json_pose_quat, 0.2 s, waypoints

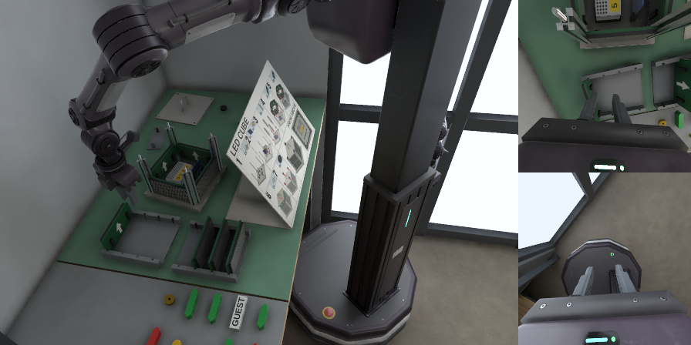R -40 -258 592, 0 0 -100, -100 0 0, 40. L 271 613 946, 0 0 -100, -93 -37 0, 28. Base. Camera -521 695 1724, 59 -37 -72, -59 -80 -8
{"right": {"position": [-0.040, -0.258, 0.592], "rotation": [0.002, 0.707, -0.707, 0.000], "gripper": 0.040}, "left": {"position": [0.271, 0.613, 0.946], "rotation": [0.001, 0.827, -0.563, 0.003], "gripper": 0.028}, "base": [0.000, 0.000, 0.000]}

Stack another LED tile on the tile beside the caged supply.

{"left": {"position": [0.276, 0.656, 0.945], "rotation": [0.000, 0.880, -0.474, 0.002]}}
